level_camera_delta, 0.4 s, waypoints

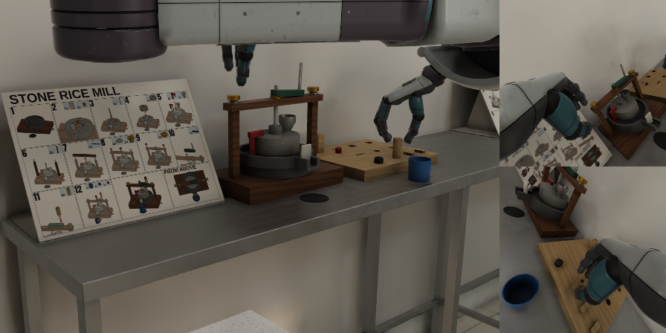R 401 327 1633, -5 100 2, -97 -5 25, 32, tips 21 31 153, 34 84 154, 9 83 154. L -24 115 1266, -3 91 42, 24 41 -88, 40, tips 22 -28 153, 34 -89 155, 9 -88 154. Base. Camera 419, 0 25 97, 100 0 0

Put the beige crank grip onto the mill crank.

R500511500500500500490t500504500i500494500m500492500 L500500500500500500499t500500500i501499500m500501500 B500500500
